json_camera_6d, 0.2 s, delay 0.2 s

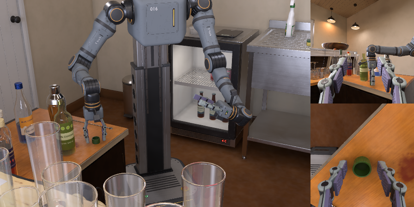R -255 146 1687, 2 92 39, -96 13 -26, 57. L 188 -15 1663, -87 -33 -36, -23 -38 90, 57. Camera 1588, -2 -92 -39
{"right": {"position": [-0.255, 0.146, 1.687], "rotation": [0.287, 0.368, -0.884, -0.958, 0.131, -0.257], "gripper": 0.057}, "left": {"position": [0.188, -0.015, 1.663], "rotation": [0.430, -0.866, -0.254, -0.231, -0.377, 0.897], "gripper": 0.057}}

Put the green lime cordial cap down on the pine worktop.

{"right": {"position": [-0.256, 0.085, 1.661], "rotation": [0.287, 0.367, -0.885, -0.958, 0.131, -0.257], "gripper": 0.057}, "left": {"position": [0.188, -0.015, 1.663], "rotation": [0.431, -0.866, -0.253, -0.231, -0.377, 0.897], "gripper": 0.057}}
